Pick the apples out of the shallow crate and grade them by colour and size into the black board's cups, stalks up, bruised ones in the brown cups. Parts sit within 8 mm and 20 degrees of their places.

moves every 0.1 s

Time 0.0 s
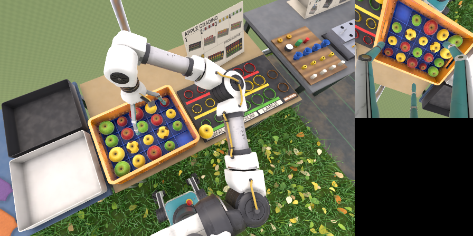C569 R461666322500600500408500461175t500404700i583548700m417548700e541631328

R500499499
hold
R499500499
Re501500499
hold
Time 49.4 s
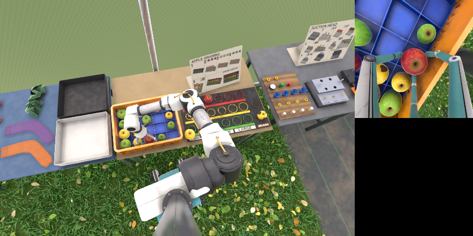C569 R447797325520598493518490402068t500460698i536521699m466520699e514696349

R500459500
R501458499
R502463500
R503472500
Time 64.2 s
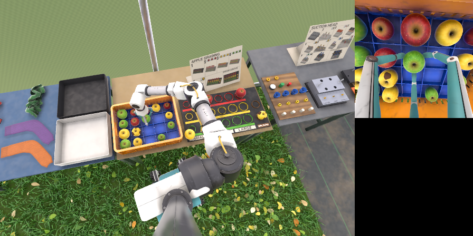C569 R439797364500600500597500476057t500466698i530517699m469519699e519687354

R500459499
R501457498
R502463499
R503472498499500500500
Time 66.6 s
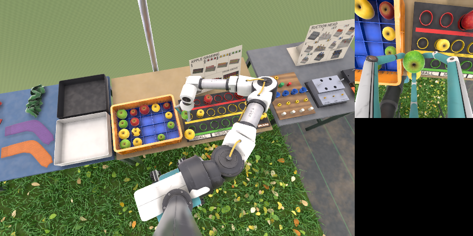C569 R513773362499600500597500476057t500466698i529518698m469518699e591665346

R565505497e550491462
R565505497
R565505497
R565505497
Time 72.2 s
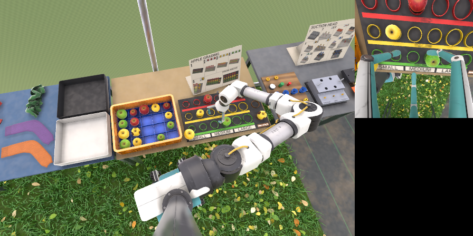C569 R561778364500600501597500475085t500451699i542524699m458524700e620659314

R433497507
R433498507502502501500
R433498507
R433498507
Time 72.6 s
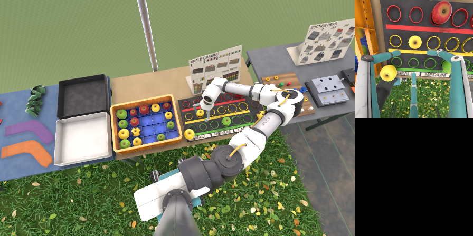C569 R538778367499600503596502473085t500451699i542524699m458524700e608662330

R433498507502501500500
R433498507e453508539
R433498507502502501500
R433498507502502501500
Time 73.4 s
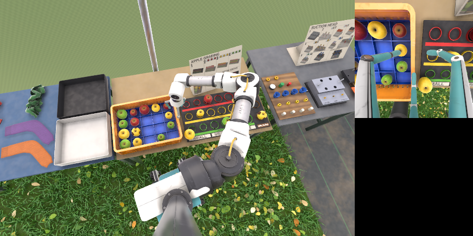C569 R492777373498600506595503470085t500451699i542524699m458524700e573669354

R433498506502501500500
R433497507503501500500
R434498507
R434498507502501501500
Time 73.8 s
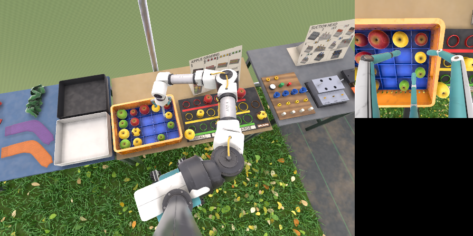C569 R468777376499600509595504469085t500451699i542524699m458524700e551671360

R434498507
R435498507502501501500
R439499506
R447500505
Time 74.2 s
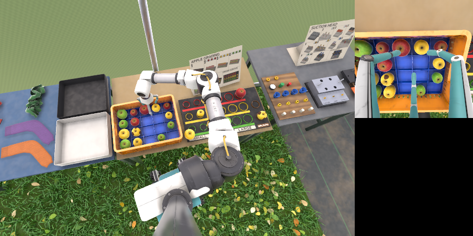C569 R446777379498600510595505468085t500451699i542524699m458524700e530674360

R461501503
R474502503
R486501501
hold
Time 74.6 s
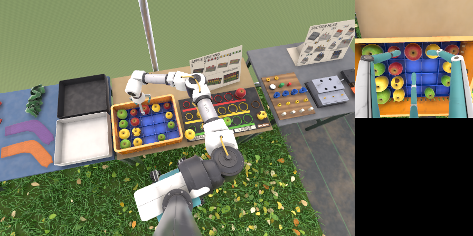C569 R435778381498599510595505468085t500451699i542524699m458524700e519676358

hold
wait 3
R500499499
hold
hold
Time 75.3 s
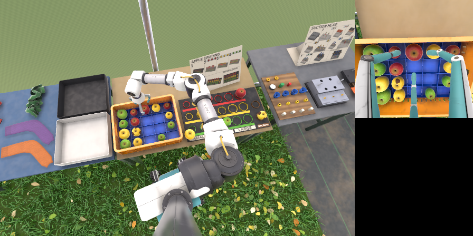C569 R435778381498599510595505468085t500451699i542524699m458524700e519676358

R500511501
R500524502
R500538503
R499543504
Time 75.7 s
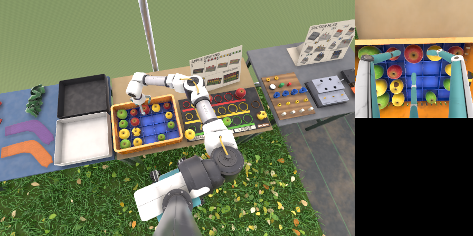C569 R435785382498599510595505468085t500451699i542524699m458524700e517680356

R499541503
R499535503
R499526501
R500518501
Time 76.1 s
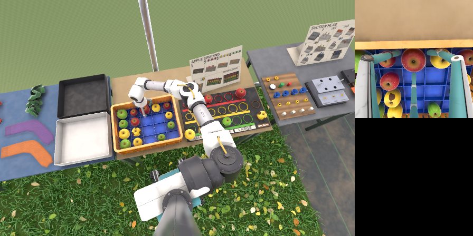C569 R435799384498599510595505468085t500451699i542524699m458524700e513688353

R500509500
R500503499
hold
hold
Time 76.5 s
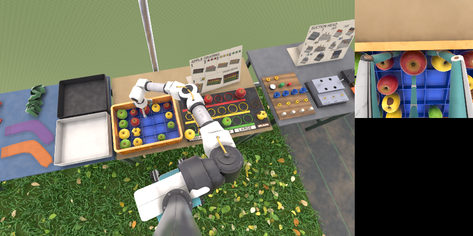C569 R435801384498599510595505468085t500451699i542524699m458524700e513689352

hold
Rt500503500i497499500m502499500
Rt500509500i493496500m507496500
Rt500501500i499499500m501499500
Rt500508499i490494498m511494498
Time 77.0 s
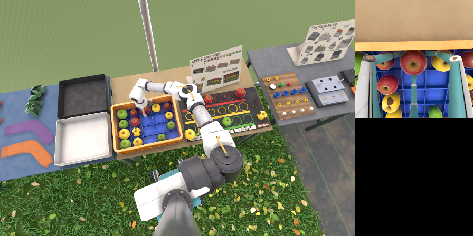C569 R435801384498599510595505468075t500456699i538522699m462522700e513689352

Rt500517497i478488495m522487495
Rt500529494i465480490m535480490
R499498499t500529494i466480491m535479490
R499492499t500527494
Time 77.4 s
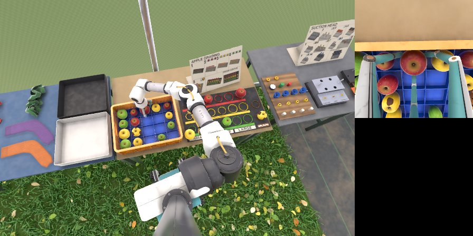C569 R435802384498599510595505468068t500460698i534520698m465521699e513690352

R499484499i467480490
R500473499
R500465499m535478489
R500458499
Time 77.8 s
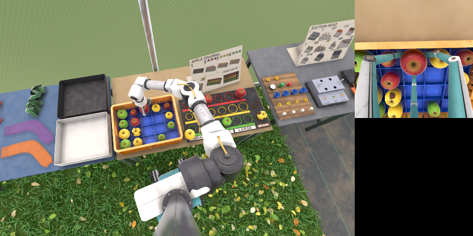C569 R435794384498599511595506468068t500460698i534520699m465521699e515685354

R501456499
R502462499
R503471499
R503484498
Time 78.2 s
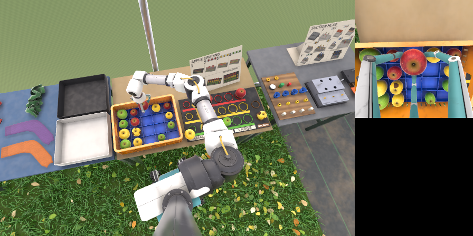C569 R436781384498599511595506468068t500460698i534520699m465521699e519678357

R501492499
hold
hold
hold
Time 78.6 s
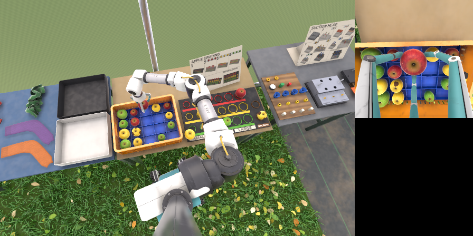C569 R436780384498599510595505468068t500460698i534520699m465521699e520677357

R505487499
R513476501
R529467505
R545467507e547478510
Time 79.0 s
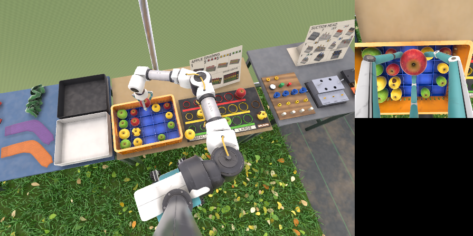C569 R443772385498599511595505468068t500460698i534520699m465521699e525674359

R557475509e555480508
R563485511
R566496511499499500500i467481490
R566501511
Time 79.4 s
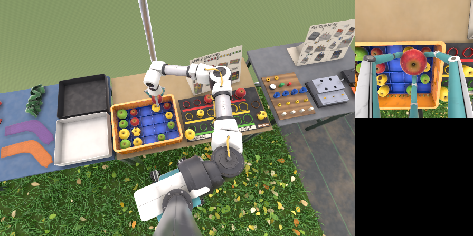C569 R464768390497599511595506468068t500460698i534520699m465521699e546667361

R566504511499498499500
R566504511
R566504511500499499500
R566504511500499500500
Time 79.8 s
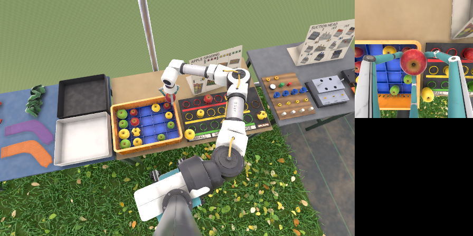C569 R487770394498599510595505470068t500460698i533520699m465521699e565667357

R567504511
R567504511500499499500e547495480
R566504511500499499500e544494479
R566504511500498499500t500526495m534477490
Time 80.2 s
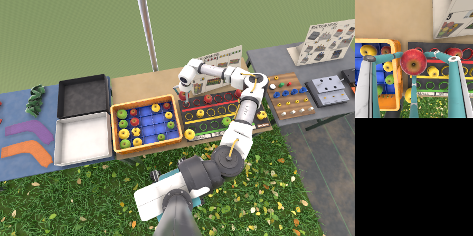C569 R511772398498599510596505471068t500460698i533520699m465521699e582665351

R566504512
R567504511
R566504511500499500500
R566503511
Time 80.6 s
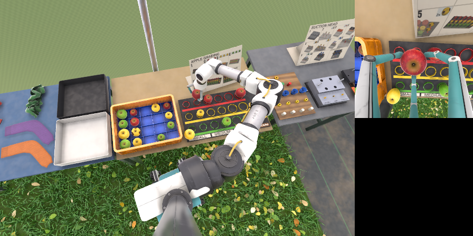C569 R534774403498600510596505473068t500460698i533520699m464521699e595665342

R566503512501499500500
R567503512501499500500
R567504511
R566504511500499500500
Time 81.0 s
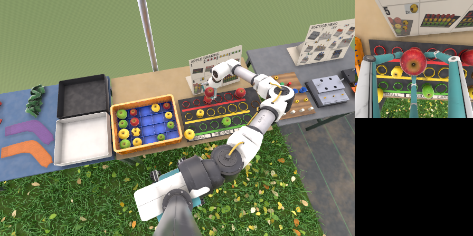C569 R558776408497599510596505474068t500460698i533520699m464521699e604664334

R566504511e512499488
R566504511501499499500
R566507511501499499500
R564511510
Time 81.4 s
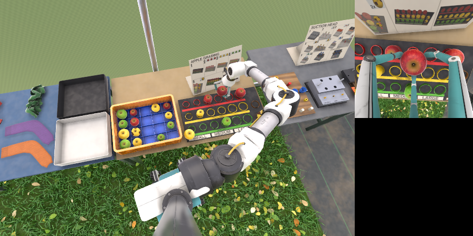C569 R581779412497599510597505475068t500460698i533520699m464521699e608664330

R558518510
R550524508
R534531505
R520534502
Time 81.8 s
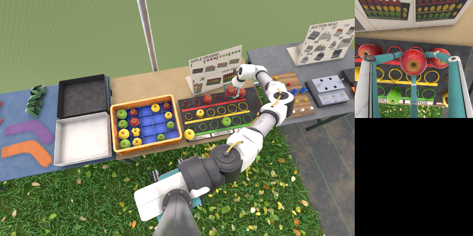C569 R597789416497600510597505475068t500460698i533520699m464521699e606669330

R507533500
R502529499
R500521498
R499515498
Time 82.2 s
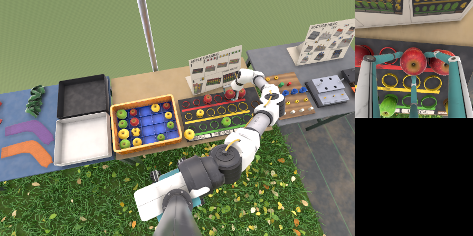C569 R599800416497599510597505475068t500460698i533520699m464521699e602676332

R499507498
hold
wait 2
R499499498t500520496i475485493m527483493
Rt500507499i492495498m509494498
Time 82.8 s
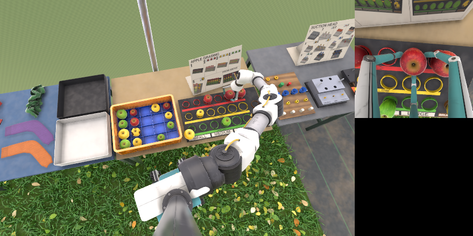C569 R599801416498599510597505475068t500459698i533520699m464521699e601678333

Rt500499500i501500500m499500500
Rt500499500i501501500m499501500
Rt500499500i501501500m499501500
Rt500499500i501501500m498501500
Rt500495500i505503500m496502500
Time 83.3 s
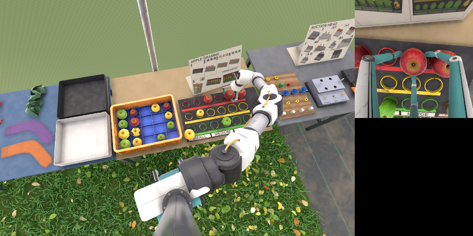C569 R599801416498599510597505475074t500456698i536522699m462522699e601678333

Rt500494501i506503501
Rt500496501
Rt500500501
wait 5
R498497498
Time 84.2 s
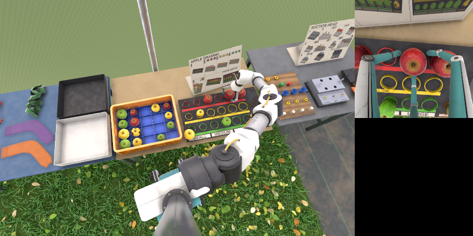C569 R599801416498599510597505475083t500452699i541524700m459524699e601678333

R498496498
hold
hold
hold
R499486497
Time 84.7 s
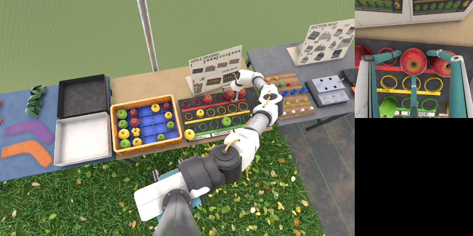C569 R599801416498599510597505475083t500452699i541524700m459524699e601678333

R498472496
R494455493
R486447490
R471450486499501501500
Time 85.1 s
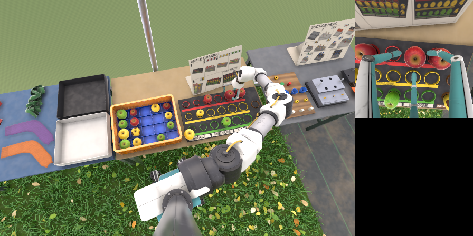C569 R597789414498599511597505475083t500452699i541524700m459524699e607670329

R456460483499502501500
R443474481499503500500e503486499
R438484480499505500500
R435492479498506500500
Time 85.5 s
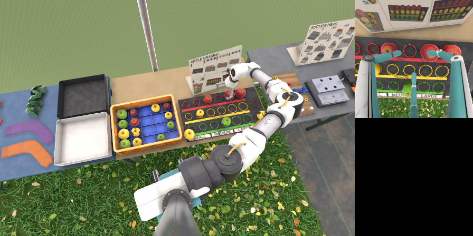C569 R580778409498599511596505472083t500452699i541524700m459524699e610663327

R435496479498507500500
R434498480498508500500
R435499480498508500500
R435499479498509500500
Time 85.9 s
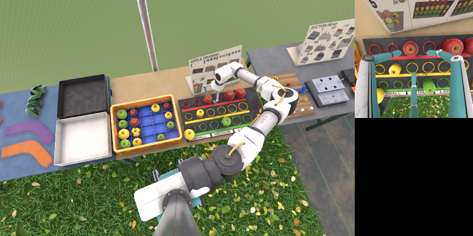C569 R557777402499600509593504463083t500452699i541524700m459524699e606664332

R435499479499509500500e477503522
R434498480499509500500
R435498480499508500500
R435499480498508500500
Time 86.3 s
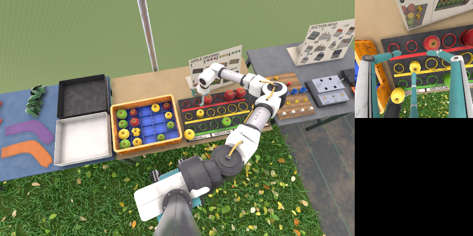C569 R534777395500600507588504453083t500452699i541524700m459524699e597665340

R435499479498508500500
R435499479498509500500
R435499480499509500500e461507523
R435499480499509501500e458507522
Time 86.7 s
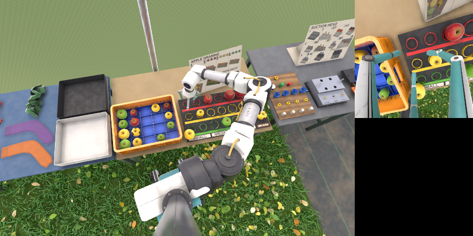C569 R512778388501600505583502444083t500452699i541524700m459524699e584668349

R435499480499508500500e457507520
R436499479499508500500e455508518
R435499479499508500500e453509516
R436499480499509501500e451509514
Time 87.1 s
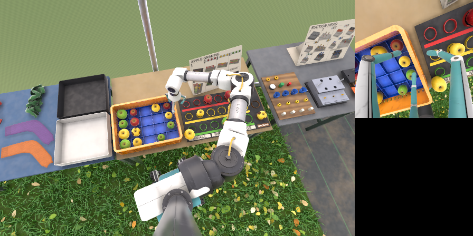C569 R490778381501600504577502436083t500452699i541524700m459524699e568671356

R435499480499509501500
R436499480499509501500
R436499480499508500500
R436499480499508500500
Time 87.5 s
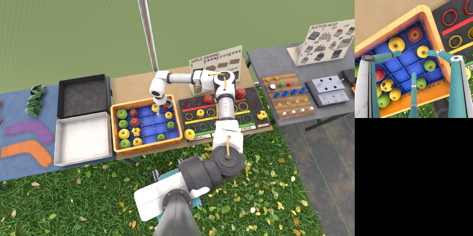C569 R467778374501600502569501428083t500452699i541524700m459524699e549674360

R435499479499508501500
R435499479499508501500
R436499479499507501500
R436499479500505501500
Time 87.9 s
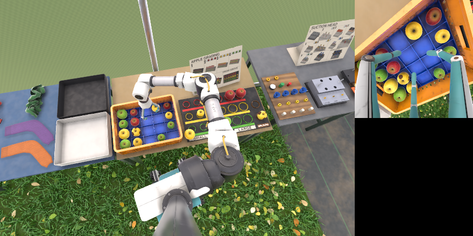C569 R445778367501600500562500421083t500452699i541524700m459524699e528678359

R437499480500504501500
R441499482
R448500484
R461502487
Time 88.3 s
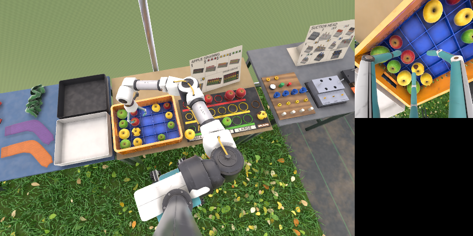C569 R424778361500600499559499419083t500452699i541524700m459524699e509680354

R474503491
R487502495
hold
hold
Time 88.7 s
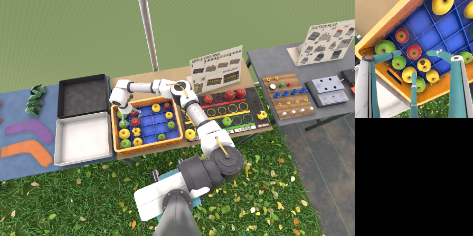C569 R418779359500600500559500419083t500452699i541524700m459524699e503681352

R500499499500501500500
hold
hold
R500511499t500503500i498498500m502498501
